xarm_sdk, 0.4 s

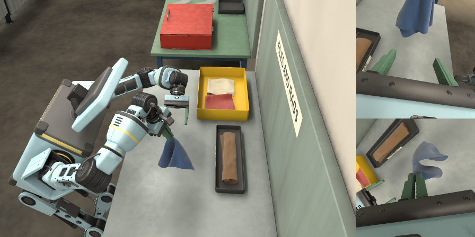R 552 -137 312, 37 15 -92, -32 -91 -27, 5. L 556 53 222, 0 -85 -53, -100 -1 1, 83. Base. Camera 706 -1137 1276, -9 75 -65, 100 9 -3
right.set_servo_cartesian([552.4, -137.0, 311.7, -163.4, -17.0, -24.2])
right.set_gripper_position(39)
left.set_servo_cartesian([555.5, 52.9, 222.2, 179.4, -57.8, -89.1])
left.set_gripper_position(638)
base.move(0.0, 0.0, 0.0)

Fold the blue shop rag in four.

right.set_servo_cartesian([551.1, -138.4, 311.3, -158.2, -7.5, -39.1])
right.set_gripper_position(54)
left.set_servo_cartesian([555.6, 52.1, 224.7, 179.5, -57.4, -89.1])
